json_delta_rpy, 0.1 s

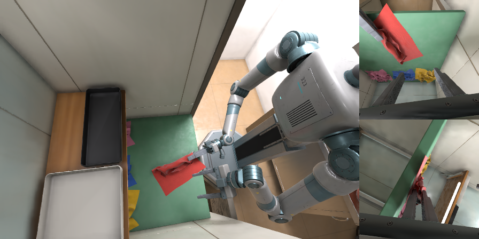R 493 78 828, 95 31 -7, -4 33 94, 13. L 505 238 994, 67 0 -74, -10 99 -9, 85. Base. Camera 695 259 1850, -16 -38 -91, -98 13 12

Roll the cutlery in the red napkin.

{"right": {"position": {"x": -0.5, "y": 1.6, "z": -0.1}, "rotation": {"roll": -3.8, "pitch": -1.2, "yaw": 0.2}, "grip": 0.06}}
